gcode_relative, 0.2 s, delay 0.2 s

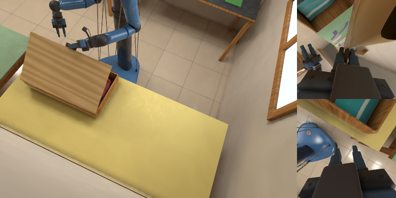R 343 -229 166, 27 18 -95, 82 -56 13, 32. L 426 48 341, 61 -71 -34, 63 17 76, 15. Base. Camera 780 885 1403, -35 -18 -92, -63 77 9

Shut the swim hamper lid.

T2 G91 G1 X-13.5 Y-3.8 Z-21.6 A1.2 B-2.7 C-0.5 S14.8
